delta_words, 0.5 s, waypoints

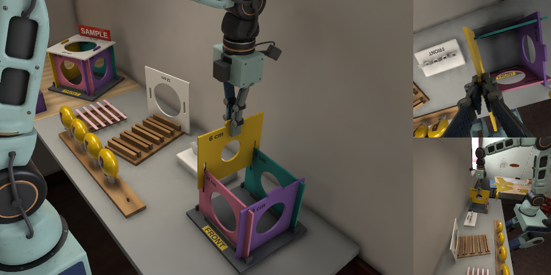R 70 466 703, 0 100 -1, 58 -1 -82, 4. Base. Camera 718, 1 58 82, 100 -2 0

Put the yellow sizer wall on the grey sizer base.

R down 45 tipaway 0 close 4 B500500500
